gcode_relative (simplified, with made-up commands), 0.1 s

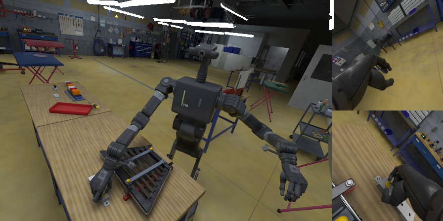R 667 -168 870, 1 0 -100, 100 5 1, 14, tips 17 26 107, 17 67 108, 6 43 74, -10 40 66, -21 39 59. L 332 565 1042, 36 9 -93, -90 -24 -37, 23, tips 16 -28 125, 24 -65 126, 6 -65 125, -10 -40 66, -22 -39 60. Base. Camera 1014 218 1587, -84 -35 -43, -44 88 15

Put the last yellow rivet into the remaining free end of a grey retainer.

T1 G91 G1 X0.0 Y0.0 Z0.0 A0.0 B0.0 C0.0 S6.8
T1 M100 (thumb) 0.5 1.0 0.0
T1 M100 (index) 0.5 -1.0 0.0
T2 G91 G1 X0.0 Y0.0 Z0.0 A0.0 B0.0 C0.0 S22.7
